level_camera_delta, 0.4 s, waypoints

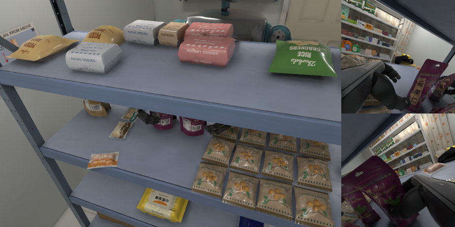R -101 622 793, 86 34 -39, -41 0 -91, 22, tips 15 25 125, 21 62 125, 4 62 125. L 116 603 716, -82 47 32, 36 0 93, 56, tips 15 -11 124, 21 -82 125, 4 -83 126. Base. Camera 1814, -5 61 79, 100 8 0

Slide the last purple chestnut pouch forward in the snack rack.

R502507507500499500497t500502500i500499500m500499499 L500500500t500500500i500500500m500500500 B500500500
